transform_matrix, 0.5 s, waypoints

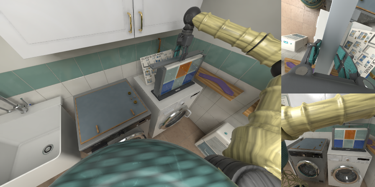R 748 -389 1252, -1 1 -100, 93 37 -1, 50. Base. Head -8 48. Camera 129 -12 1588, 66 -9 -75, -14 -99 0
matrix: -0.371 0.928 -0.009 0.748 0.928 0.371 0.006 -0.389 0.009 -0.006 -1.000 1.252; gripper: 0.050
base: 0.000 0.000 0.000
head: -0.141 0.841

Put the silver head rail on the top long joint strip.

matrix: -0.370 0.929 0.002 0.806 0.929 0.370 0.002 -0.463 0.001 0.002 -1.000 1.249; gripper: 0.040
base: 0.000 0.000 -0.001
head: -0.142 0.825
